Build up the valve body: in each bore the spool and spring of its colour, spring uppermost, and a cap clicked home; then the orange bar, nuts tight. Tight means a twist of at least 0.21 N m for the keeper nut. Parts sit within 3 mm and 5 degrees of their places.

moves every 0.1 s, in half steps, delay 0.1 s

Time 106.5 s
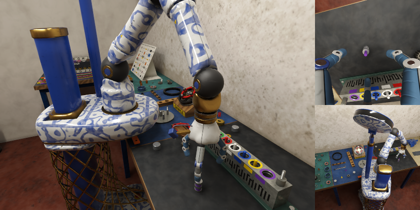C524 R529599364500600500522500598095t500440647i546527647m454527646e502478413

R502498501500494500500t500508500i490494500m510494500
Rt500508500i490494500m510494500
Rt500508500i490494500m510494500
Rt500510500i490494500m510494500
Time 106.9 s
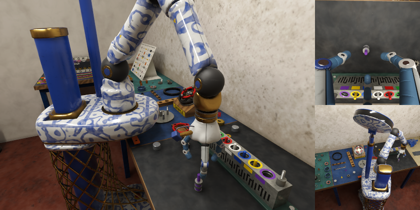C524 R529599364500600500515500599071t500450647i535520647m465520647e502478413

Rt500512500i489494500m510494500
Rt500512500i489494500m510494500
Rt500512500i491495500m509495500
Rt500512500i495497500m505497500
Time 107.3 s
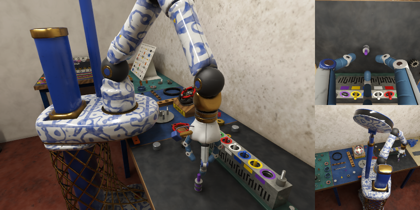C524 R529599364500600500515500599044t500463647i523513647m477513647e502478413

Rt500512500i497498500m504498500
Rt500501499i497498499m503498499
Rt500503498i492495497m508496497
Rt500504500i499500500m501500500
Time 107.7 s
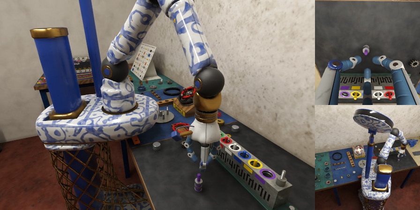C524 R529599364500600500515500599030t500473646i518511646m482510646e502478413

Rt500503500i499499500m501499500
Rt500504499i497498498m503498498
R495500495t500501501i502501501m498501501
R487502488t500501500i500501500m499500500
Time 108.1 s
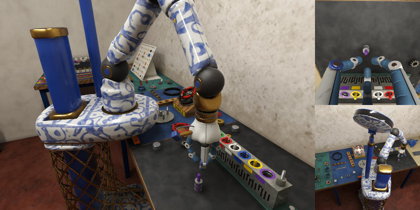C524 R529599364500600500515500599023t500477646i516509646m484509646e502478413

R487502486t500503499i497499499m503498499
R491500494t500501500i502501501m498501501
hold
hold
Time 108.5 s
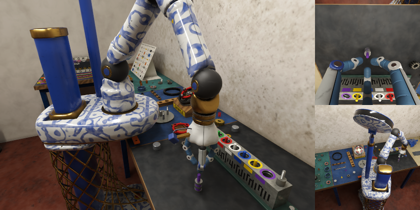C524 R527599361500600500515500599020t500480645i514509645m486508645e501478411

hold
R500516500i501501500
R500532500
R500542500e521524485
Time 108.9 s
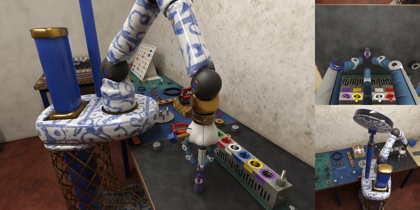C524 R527601362500600500515500599025t500479646i518510647m482510647e502480410

R500542500t500502500i498499500m502499500e521524485
R500536500i497498499m503499499e516520486
R500526500t500505498i493496497m507496497e509514488
R500512500t500500501i500499500m501500500e504508493
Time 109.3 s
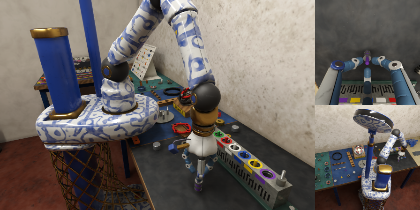C524 R527609361500600500515500599022t500480646i516509646m484509646e506484407

Rt500502499i497498499m503498499e501502498
R498500499t500499501i502501502m498501502
Rt500502500i499499500m501499500
Rt500504499i495497498m505497498
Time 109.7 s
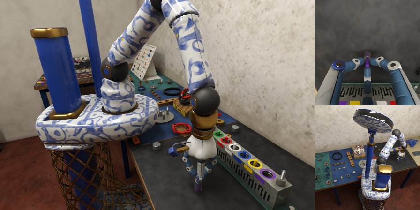C524 R527610361500600500515500599018t500482646i514508646m486508646e506484407

Rt500503501i497498501m503498501
Rt500504501m502499501
Rt500503501i499499502m502499502
Rt500505500i496498500m504498500
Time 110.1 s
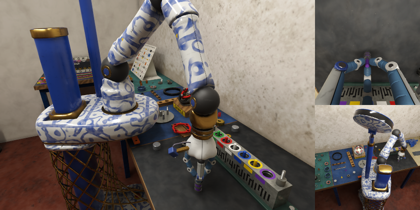C524 R527610361500600500515500599010t500486647i511506647m489506647e506484407

Rt500505500i495497500m505497500
Rt500501500i495497500m501500500
Rt500503498i496498497m505497497
R500500500t500506496i492496494m509494494
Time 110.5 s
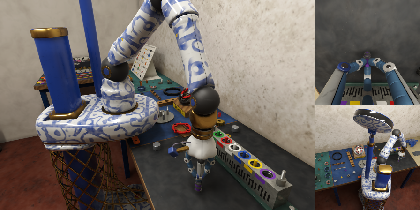C524 R527610361500600500515500599007t500488647i509505648m490506648e506484407

Rt500506497i495497496m508495495
Rm507496496
Rt500505498
Ri494497497
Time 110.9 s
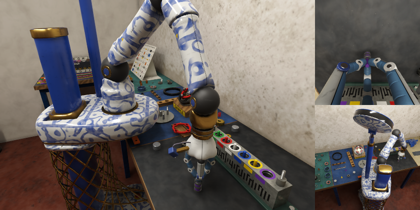C524 R527610361500600500515500599006t500489647i509505647m491505647e506484407

hold
R500494500t500506497i493496496m508495495
R502474501t500507496i491495495m510494494
R506450500t500508496
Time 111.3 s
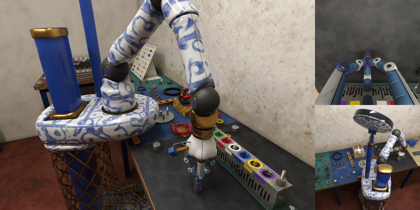C524 R527608361500600500515500599005t500489647i509505647m491505647e505483408

R532428496i490495494
R562418494m511493494
R594424490t500509495i488494493m512492492
R613434489t500510495i487493493m514492492e533522515
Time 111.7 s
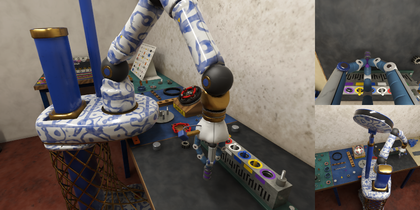C524 R539593360500600500515500599005t500489646i509505646m491505647e504480414

R619442489i487493492m514491491e544534508
R617448490e544540499
R600460490501500498500
R581474493
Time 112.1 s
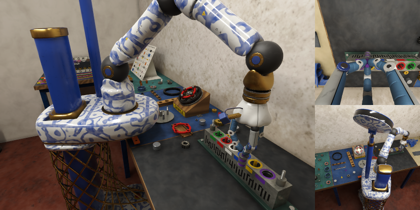C524 R562582358499600500515500599005t500489646i508505646m491505647e513488414

R557486495
R540496496
R541512495
R545524496
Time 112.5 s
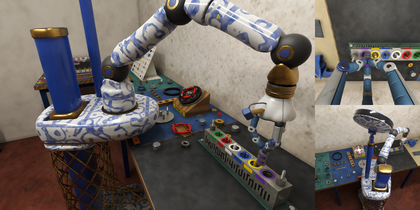C524 R573581357500600500515500599005t500489646i508505646m491505647e518495411

R534534497
R515532498
R502520499
hold
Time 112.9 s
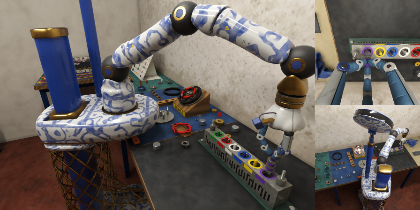C524 R578587357500600500515500599005t500489646i508505646m491505647e521500409

hold
hold
hold
R499508502
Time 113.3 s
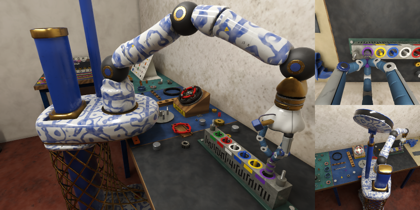C524 R578587357500600500515500599005t500489646i508505646m491505647e521501409

R497516503
R497520503
R499518502
R500518500
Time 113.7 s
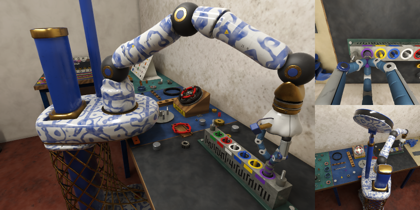C524 R577591357500600500515500599005t500489646i508505646m491505647e521501409

R500516500
R500516500
hold
Rt500511494i489494493
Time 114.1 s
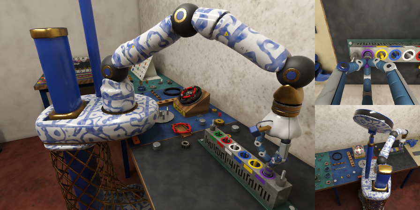C524 R577592357501600499515501599004t500488646i508503645m491504646e522502409

hold
hold
hold
R498496499
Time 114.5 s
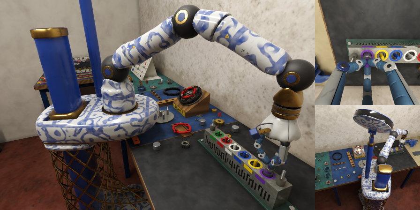C524 R577594357500600500515500599005t500489646i508504646m491505646e522503409

R498494499
hold
hold
hold
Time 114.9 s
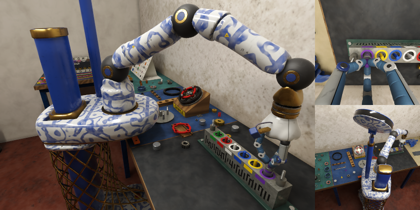C524 R577593357500600500515500599005t500489646i508504646m491505646e522502409

R499522502
R499542502
R500548500e513524499
R498538499t500509495i491495495m510494494
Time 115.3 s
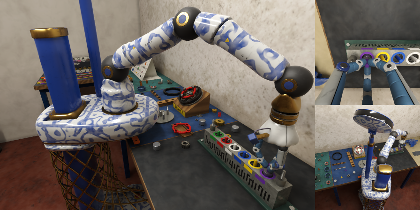C524 R577600357500600500515500599005t500489646i509504646m491505646e523505408

R500522500t500503499i497498499m503498499
R500506500t500499500i501500500m499500500
Rt500499500i501501500m499501500
Rt500498500i501501500m498501500
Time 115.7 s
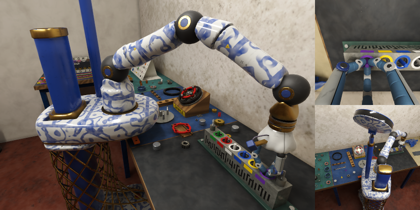C524 R577603357500600500515500599008t500487646i510505646m490506647e524507408

Rt500497500i502501500
Rt500496500i503502500m497502500
Rt500496500m496502500
Rt500496501i502501500
Rt500496501
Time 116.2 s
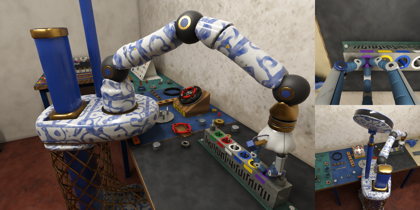C524 R577603357500600500515500599012t500485645i512506646m488506646e524507408

Rt500496501m497502501
Rt500495501m497502501
Rt500495502
Ri502501500
Ri501501500
R500498500t500498501i500501500m500501500
R500480500t500503499i495498498m505498498
R500458500t500505498i493497497m508496497
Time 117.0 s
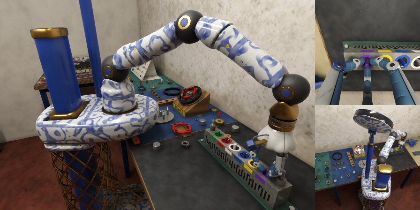C524 R577602357500600500515500599017t500482646i513507646m486508646e524506408

R502436501500498500500t500504498i496498498m504497498
R501430502t500498501i504502501m497502501
R501444504500496500500t500492502i511506503m490506503
R501466513500496500500t500492502i511506503m490506503
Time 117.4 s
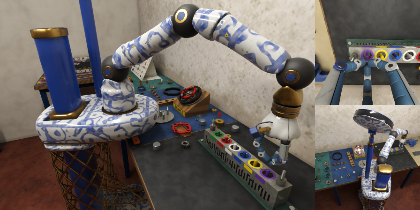C524 R577589357500600499514500599010t500485645i510506644m489506644e521500410

R501486534502494501500
R501498556502490501500
R503502588500486500500t500499500i501501500e497468555
R505504611499482502500
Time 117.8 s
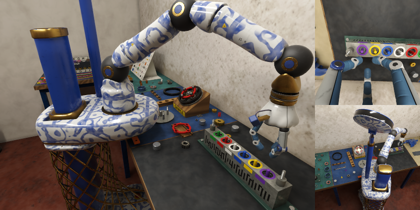C524 R577587366500600500508500600028t500478647i519511647m481511647e520495417

R503506625499480502500
R502506629500480500500
R504504630500480500500
R506504630500480500500
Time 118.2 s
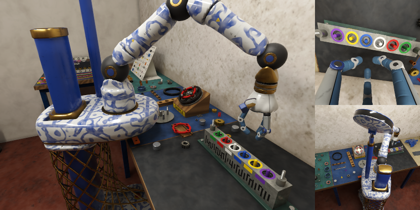C524 R578588392501600500494500600028t500478647i519511647m481511647e517487431

R506506630502480501500e489484563
R502506629502480501500
R502506629499480502500
R504506630499480502500
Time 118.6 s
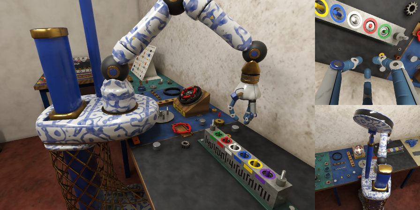C524 R579590419500600500480500598028t500478647i519511647m481511647e514484444

R506506628502480501500
R506506630502480501500
R504506630500480500500e495508557
R504506630500480500500e496512559
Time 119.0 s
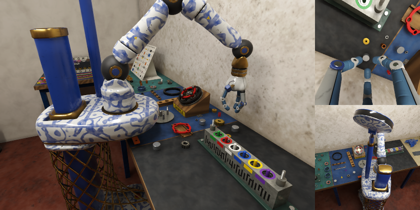C524 R581591446500600499466500594028t500478647i519511647m481511647e513485455

R504508630502480501500e497516555
R505512628502480499500
R503526619502482499500
R502544606500482500500
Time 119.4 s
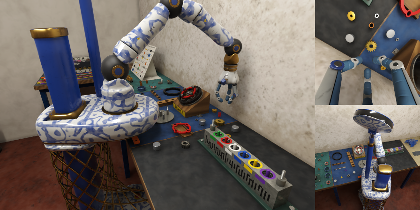C524 R582593473500600500453500588028t500478647i519511647m481511647e513490466

R502560575500484500500
R501570544502486501500
R500560516502490499500
R499540502502494499500
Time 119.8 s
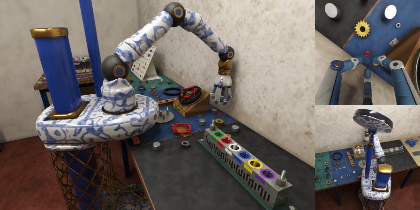C524 R582606487499600500443500582028t500478647i519511647m481511647e518498471

R500520500
R500506500500498500500
hold
hold
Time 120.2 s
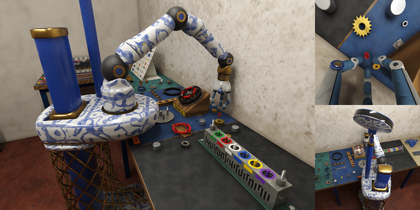C524 R582610487500600500441500581028t500478647i519511647m481511647e519500471

hold
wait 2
R502502499
hold
hold
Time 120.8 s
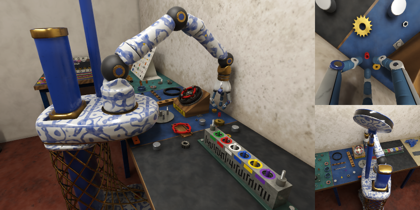C524 R582610487500600500441500581028t500478647i519511647m481511647e519500471

hold
R500516500
R502532499
R502542499e512526509
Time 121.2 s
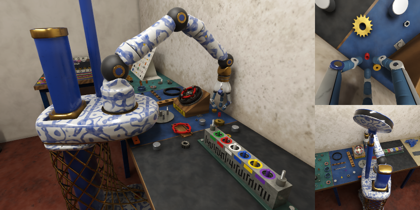C524 R583613487500600500441500581028t500478647i519511647m481511647e520502471

R502542499t500503500i498499500m502499500e509526511
R500534500t500503499i496498499m504497498
R500524500t500502500i498499500m502499500
R500512500t500502499i497498499m504498499
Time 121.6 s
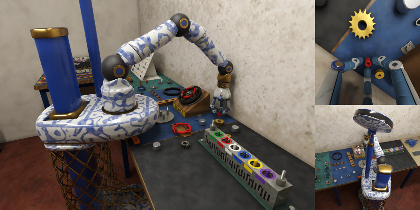C524 R583620487500600500441500581024t500480646i517510646m483510646e522506473

Rt500505498i494496497m506496497
Rt500500501i500500501m499500500
Rt500501501i500500501m500500501
Rt500502501i499500502m501500502
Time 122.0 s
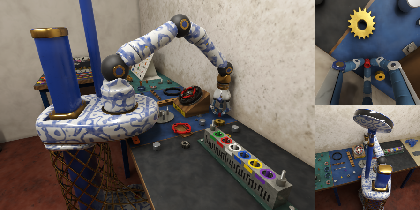C524 R583621487500600500441500581019t500482646i515509646m485508646e522507473

Rt500505500i497498500
Rt500501499i498499499m501499499
Rt500505498i494496497m505497497
Rt500501499i499499499m502499499
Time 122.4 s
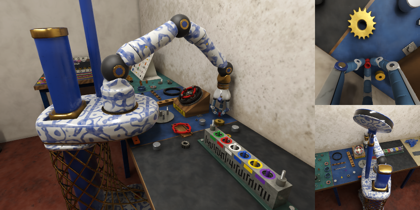C524 R583621487500600500441500581013t500485646i513507646m487507646e522507473

Rt500505499i495497498m506497498
Rt500507497i491495496m509495496
hold
hold
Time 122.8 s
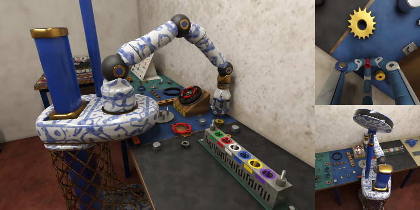C524 R583621487500600500441500581011t500486646i511507646m489507646e522507473

R500478500
R500452500
R500418500t500506498i493496496m507495496
R499402498500502500500
